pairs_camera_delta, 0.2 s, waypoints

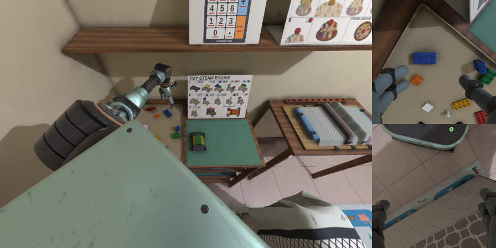R 275 777 678, 0 56 83, 48 -72 49, 126, tips 0 -75 146, 12 74 147, -12 74 147. L -119 -141 909, 0 57 82, 56 68 -47, 73, tips 0 46 146, 12 -45 146, -12 -45 146. Base. Head 44 56. Camera 1625, 0 -56 -83

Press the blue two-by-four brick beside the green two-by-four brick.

R: position x=+0 y=+0 z=-1 rotation rx=+0.2 ry=-0.5 rz=-0.2 thumb thumb_x=+0 thumb_y=+0 thumb_z=+0 index index_x=+0 index_y=+0 index_z=+0 | L: position x=-16 y=-14 z=+10 rotation rx=+0.3 ry=-0.4 rz=-0.4 grip=+1 thumb thumb_x=+0 thumb_y=+0 thumb_z=+0 index index_x=+0 index_y=+0 index_z=+0 middle middle_x=+0 middle_y=+0 middle_z=+0 | base forward=+0 left=+0 turn_left=+0.0 | head pan=-0.1 tilt=+0.0
